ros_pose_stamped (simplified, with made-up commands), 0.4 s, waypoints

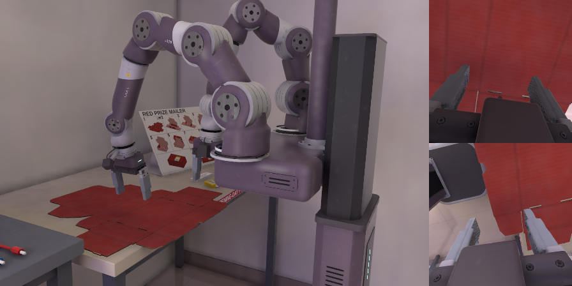R 269 -25 118, 7 -2 -100, 100 -2 7, 72. L 450 106 81, -1 -22 -98, -100 0 2, 94. Base. Camera -293 926 435, 49 -85 -18, -87 -50 2
right_pose: {position: {x: 0.2689, y: -0.0250, z: 0.1177}, orientation: {x: 0.713, y: 0.700, z: 0.020, w: 0.033}}
right_gripper: {position: 0.0719}
left_pose: {position: {x: 0.4498, y: 0.1062, z: 0.0806}, orientation: {x: 0.704, y: -0.702, z: 0.072, w: 0.082}}
left_gripper: {position: 0.0940}
base: {forward: 0.0000, left: 0.0000, turn_left: 0.000}

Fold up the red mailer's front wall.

right_pose: {position: {x: 0.2864, y: 0.0164, z: 0.0913}, orientation: {x: 0.714, y: 0.691, z: 0.069, w: 0.092}}
left_pose: {position: {x: 0.4601, y: 0.0807, z: 0.0310}, orientation: {x: 0.697, y: -0.696, z: 0.119, w: 0.124}}
base: {forward: -0.0001, left: 0.0001, turn_left: 0.000}
